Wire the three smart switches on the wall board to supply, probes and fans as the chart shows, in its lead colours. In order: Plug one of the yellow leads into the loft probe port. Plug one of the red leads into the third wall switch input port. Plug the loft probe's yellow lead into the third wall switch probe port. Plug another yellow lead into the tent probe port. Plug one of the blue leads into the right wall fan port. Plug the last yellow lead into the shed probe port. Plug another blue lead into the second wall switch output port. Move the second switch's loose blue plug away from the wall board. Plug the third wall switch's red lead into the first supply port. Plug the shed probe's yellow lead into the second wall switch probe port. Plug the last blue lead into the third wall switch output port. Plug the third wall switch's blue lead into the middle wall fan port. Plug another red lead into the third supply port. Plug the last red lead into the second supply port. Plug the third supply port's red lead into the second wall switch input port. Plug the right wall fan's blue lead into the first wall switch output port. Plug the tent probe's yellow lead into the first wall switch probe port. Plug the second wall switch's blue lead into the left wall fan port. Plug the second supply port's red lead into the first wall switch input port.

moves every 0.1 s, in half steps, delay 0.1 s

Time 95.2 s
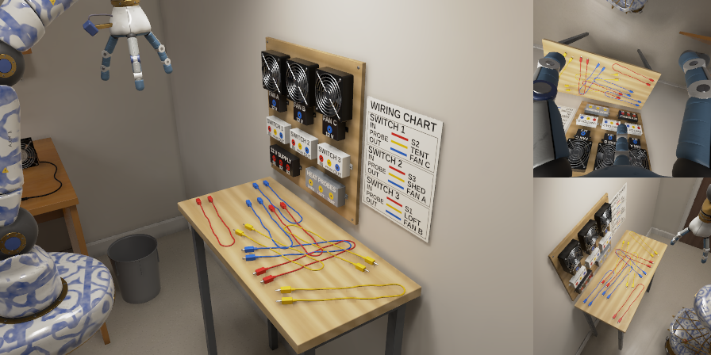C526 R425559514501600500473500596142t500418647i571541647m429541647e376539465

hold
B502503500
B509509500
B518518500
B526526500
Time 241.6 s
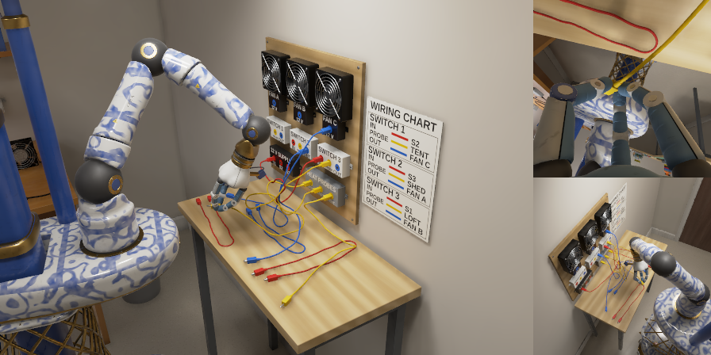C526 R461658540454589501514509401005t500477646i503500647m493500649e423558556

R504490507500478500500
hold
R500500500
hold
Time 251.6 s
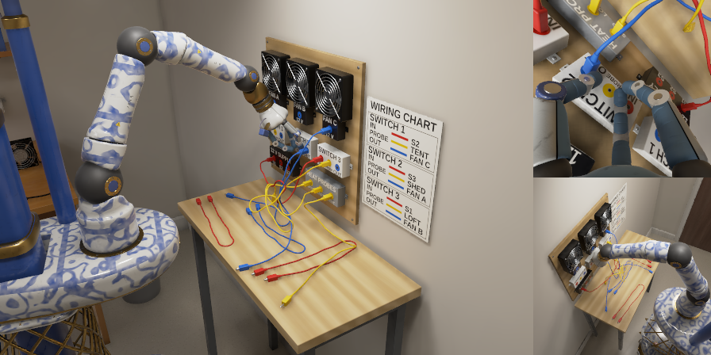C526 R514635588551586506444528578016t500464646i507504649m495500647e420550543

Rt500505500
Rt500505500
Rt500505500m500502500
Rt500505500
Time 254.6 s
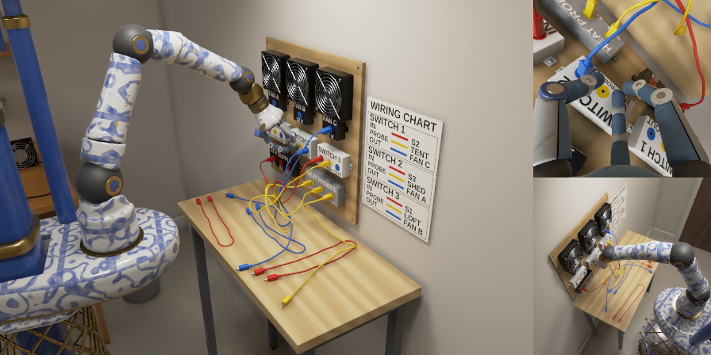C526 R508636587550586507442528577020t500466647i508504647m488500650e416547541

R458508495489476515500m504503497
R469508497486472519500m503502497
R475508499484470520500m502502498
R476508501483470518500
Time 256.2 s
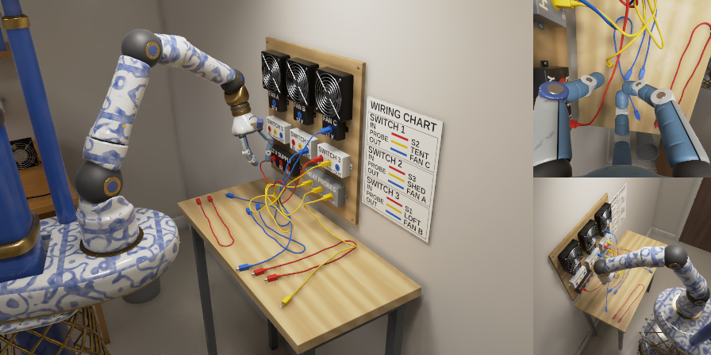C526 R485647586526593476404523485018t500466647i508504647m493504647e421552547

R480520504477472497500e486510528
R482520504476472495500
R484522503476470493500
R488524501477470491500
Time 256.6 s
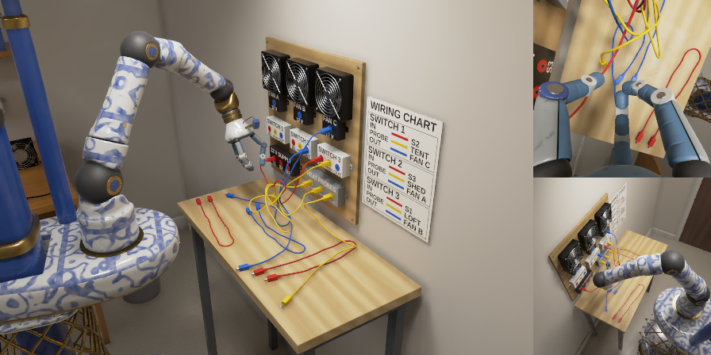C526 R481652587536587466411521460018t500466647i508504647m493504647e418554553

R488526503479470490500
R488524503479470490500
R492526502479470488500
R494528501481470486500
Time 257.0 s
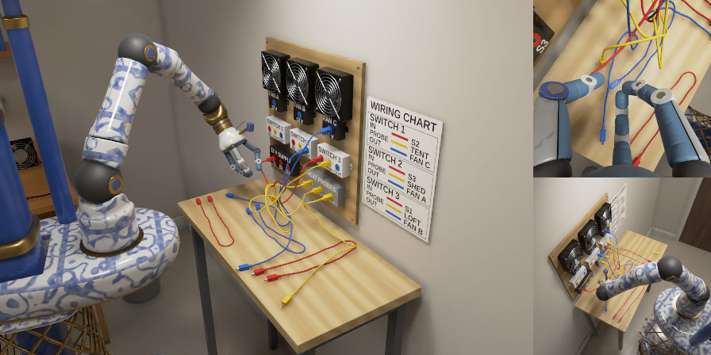C526 R480657587551578463425520437018t500466647i508504647m493504647e415556558

R498526498482470483500
R500526498484472483500
R503526497484472483500
R508526498486470481500
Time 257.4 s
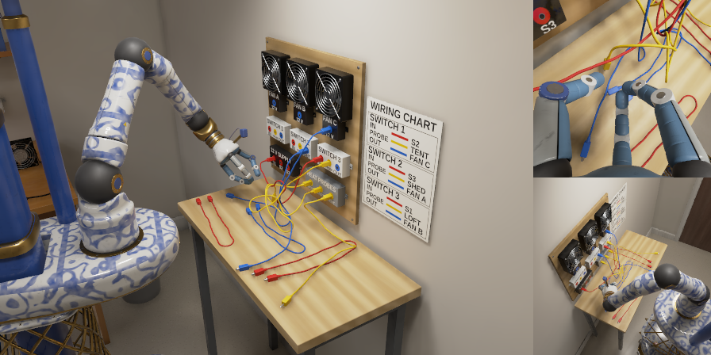C526 R480663587568565467443518420018t500466647i508504647m493504647e410560564

R515526495488470480500
R521530491488474482500
R527530490493482487500
R531526491
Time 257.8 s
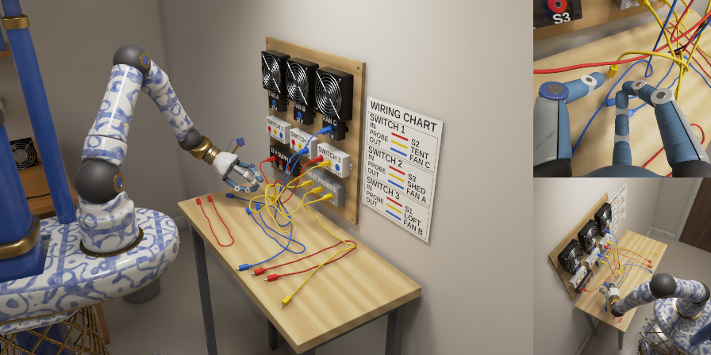C526 R485669586581553476461518409018t500466647i508504647m493504647e408566571

R523516493500498500500
R509506496
hold
hold
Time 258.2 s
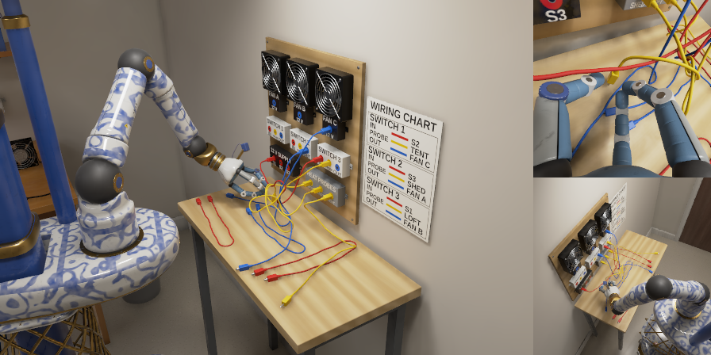C526 R488671585581553476462518409018t500466647i508504647m493504647e409567572

R502500500500498500500
R510506492498490502500
R519512486499480506500
R525516484500474508500
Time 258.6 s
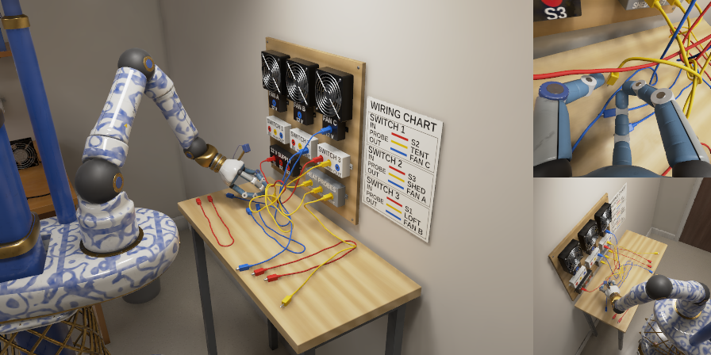C526 R490673584582555482469516406018t500466647i508504647m493504647e410567571

R526516488500472508500e511496494
R525516493499480506500
R520516496499490504500
R514512497
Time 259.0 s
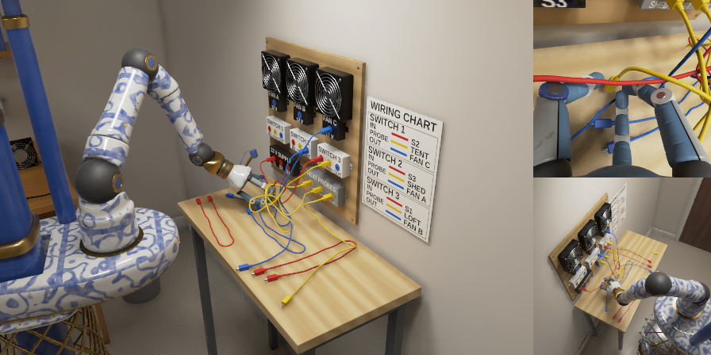C526 R496677583581558494482514403018t500466647i508504647m493504647e413567571

R510506498
hold
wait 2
Rt500505500i496498500m504498500
R500498502
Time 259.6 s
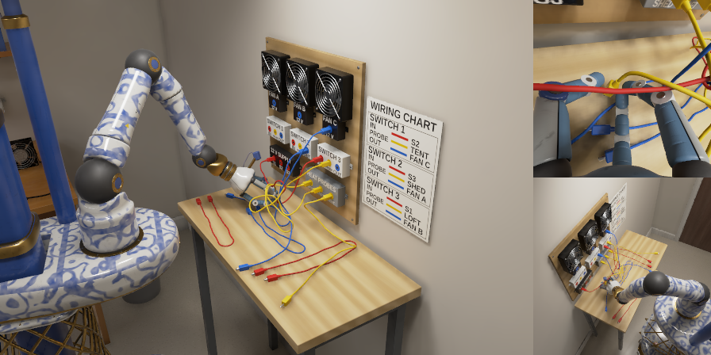C526 R497678582581559494483514403017t500467647i508504647m493504647e414568571

Rt500505500
Rt500506500m503499499
Rt500505500
Rt500506500
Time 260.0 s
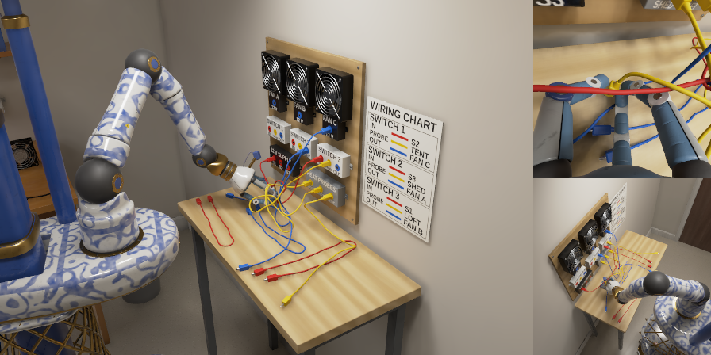C526 R497677583581558494483514403011t500474647i507503648m494502648e414568571

Rt500506500
R498498500t500506498i490495495m510495494
R492496500t500518491i475486481m526486480
R485494497t500529482i464479464m537479463
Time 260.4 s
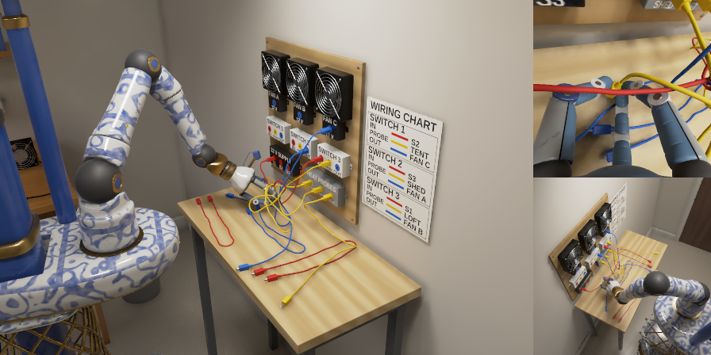C526 R496677583581559494483514403007t500478647i506502647m495502648e414567571

R475490497t500532479i461478457m540478456
R465486497
R458484497t500531481
R458486497m539478457
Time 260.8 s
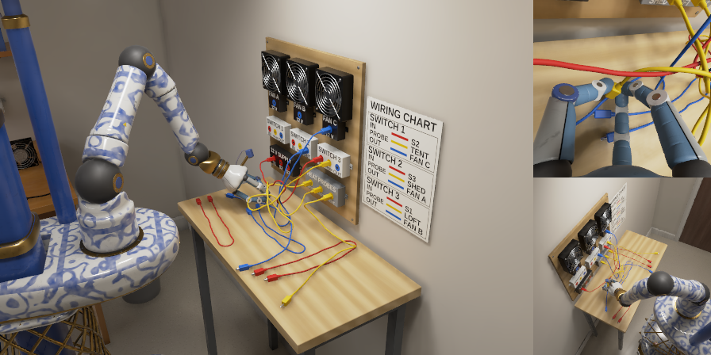C526 R489675582581559495483514403004t500480645i505502647m496502647e410564569

R475490497
R492496500
hold
hold
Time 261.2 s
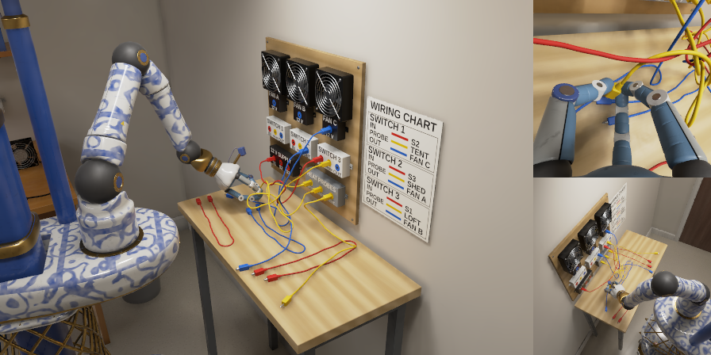C526 R486673582581559494483514403004t500480645i505502647m496502647e408562568

R483488498500502502500
R468476495501508504500
R472470494504518509500
R483470498506528517500
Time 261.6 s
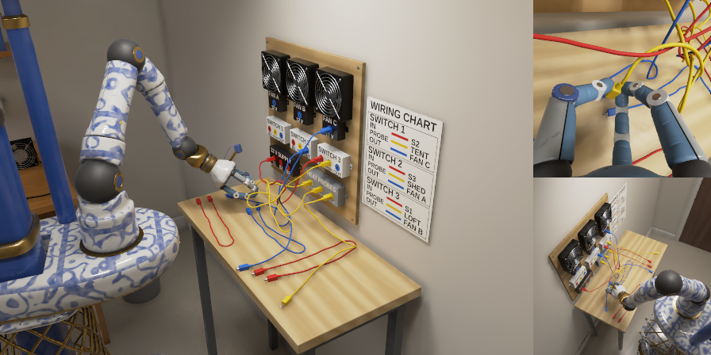C526 R481669581578562490476515404004t500480645i505502647m496502647e405558563

R491474498508532519500
R494476499510532518500
R496474499512532518500
R498474498512532518500
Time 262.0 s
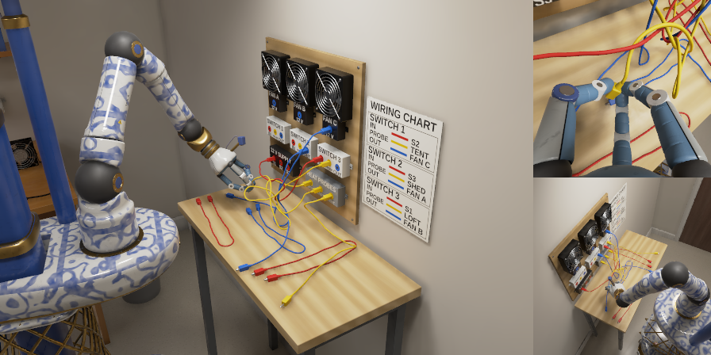C526 R479664580565573478452517414004t500480645i505502647m496502647e408553556

R500474498512532518500
R502474498514532515500
R502474498515534513500
R504474499517534513500
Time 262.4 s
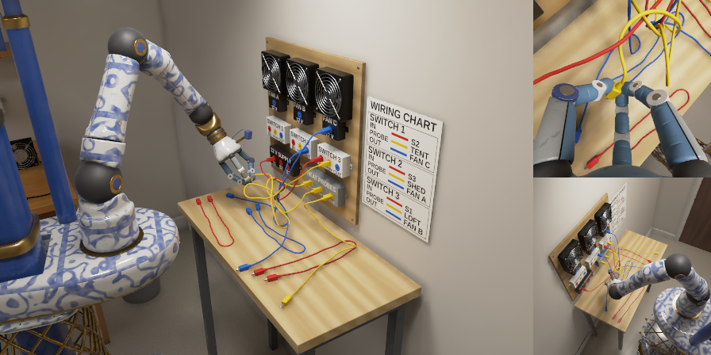C526 R478658580549583472430518431004t500480645i505502647m496502647e412551550

R506476499517532511500
R507476496519532510500
R508474498519532510500
R510474498518532508500
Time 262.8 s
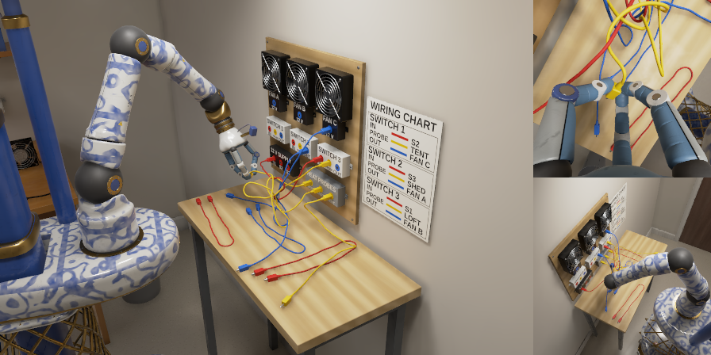C526 R479653579535590474414519453004t500480645i505502647m496502647e415549546

R510476498520532506500
R511476495519532504500
R511478495519532502500
R512480497521532502500
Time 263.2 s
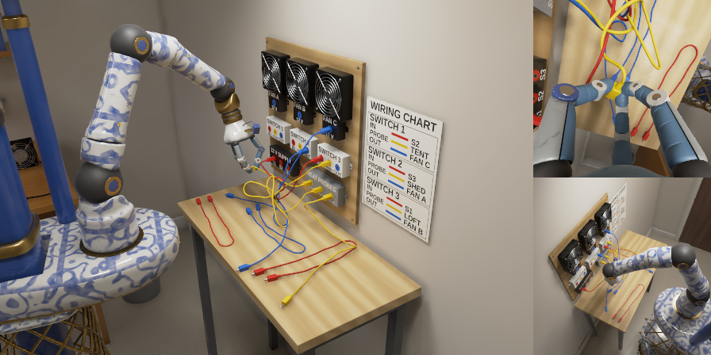C526 R481648579526595480405521478004t500480645i505502647m496502647e417548542

R514478497521532502500
R516478497520530500500
R516480497520532498500
R516480497520532496500
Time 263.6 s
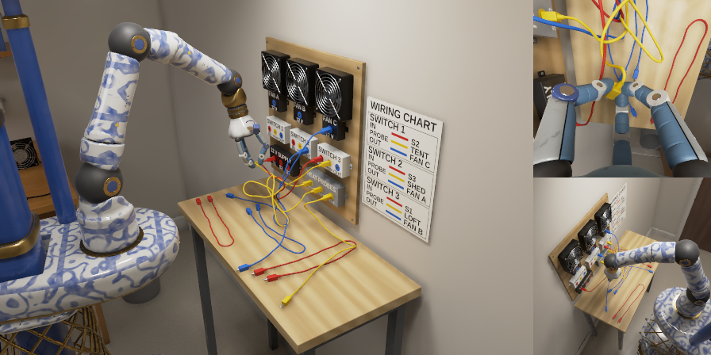C526 R484644579522597490403523505004t500480645i505502647m496502647e417546537

R518482496519532494500
R518484496519532494500
R518484498519532492500
R520486498518530490500
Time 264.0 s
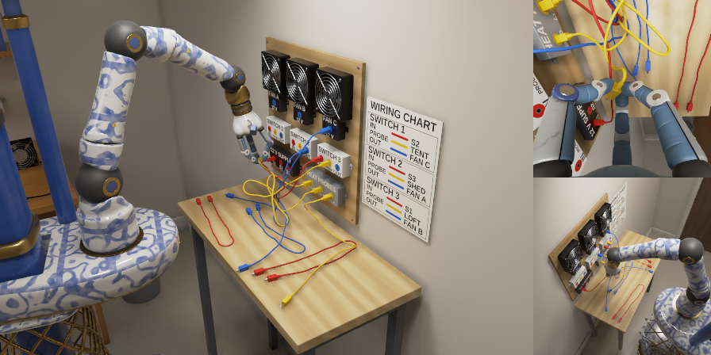C526 R489640579525597498408524532004t500480645i505502647m496502647e415544534

R520488498518530490500
R520490498518532488500
R520492500515532486500
R520492500515532486500
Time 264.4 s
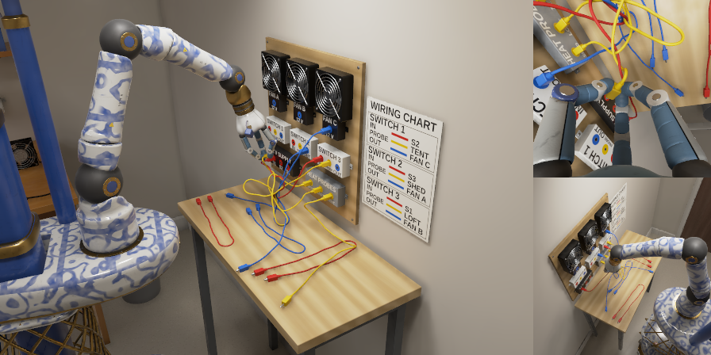C526 R493638579534594504421526556004t500480645i505502647m496502647e413543533

R522496499513532485500e488500509
R522498499513532483500e487502517
R525500503511530483500
R531502503509528484500
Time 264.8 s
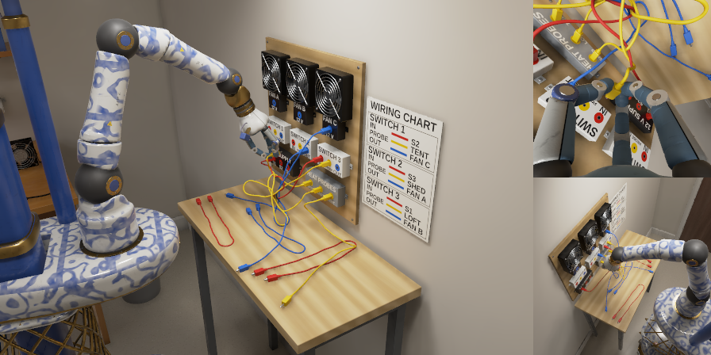C526 R499637579546589504440527576004t500480645i505502647m496502647e411544535

R536506504506520489500
R532510507503510493500
R521506504
hold
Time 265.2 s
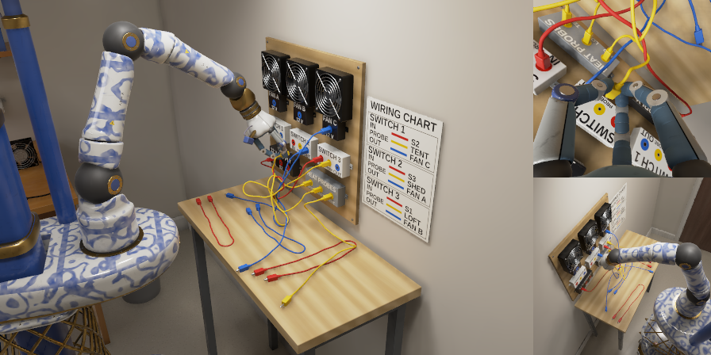C526 R505639580551586502450528582004t500480645i505502647m496502647e414546540

hold
R500500500
R502498502
R509492512500504502500
